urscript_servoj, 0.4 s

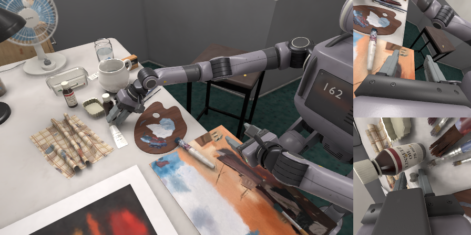R joints 73 32 -40 35 -135 55 -93, 729 -474 30, 69 -13 -71, -71 0 -70, 31. L joints 86 17 -85 79 -40 47 -42, 456 -111 119, -18 -90 -39, -95 6 31, 60. Torso joints 166. Camera 871 218 663, -38 -62 -69, -85 53 -2
servoj([1.2747, 0.5580, -0.7005, 0.6144, -2.3590, 0.9517, -1.6235]) # right
rq_move(172) # right
servoj([1.5033, 0.2997, -1.4862, 1.3806, -0.7020, 0.8162, -0.7338]) # left
rq_move(92) # left
set_torso([0.166])

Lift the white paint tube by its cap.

servoj([1.3417, 0.4713, -0.6965, 0.3781, -2.3318, 0.8525, -1.7367]) # right
rq_move(185) # right
servoj([1.5013, 0.2952, -1.4856, 1.3716, -0.7007, 0.8202, -0.7371]) # left
